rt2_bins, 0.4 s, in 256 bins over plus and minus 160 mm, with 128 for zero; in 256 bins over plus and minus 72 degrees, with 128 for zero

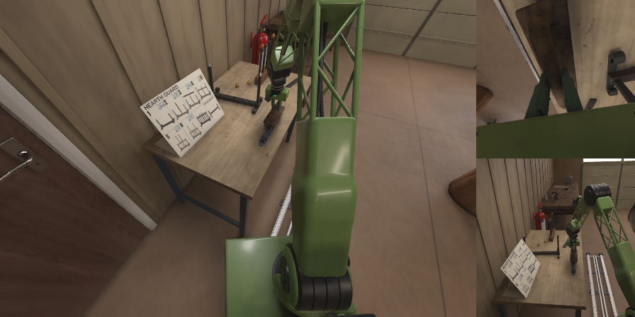R 851 -72 857, 6 -12 -99, 51 86 -7, 21. Base. Camera 15 190 1487, 62 -4 -78, -6 -100 0

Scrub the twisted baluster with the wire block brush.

0 74 160 128 128 128 128 255 128 128 128
